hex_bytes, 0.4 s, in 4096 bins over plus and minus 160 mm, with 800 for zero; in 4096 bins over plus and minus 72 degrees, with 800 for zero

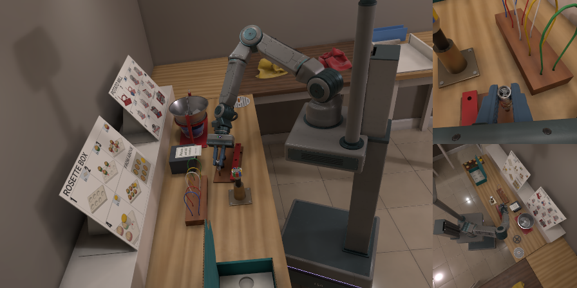R -112 917 1152, -20 61 -76, -97 0 26, 16. Base. Camera 995, -7 58 81, 99 13 0

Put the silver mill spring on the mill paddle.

9F790F4957A77FB845FFF800800800
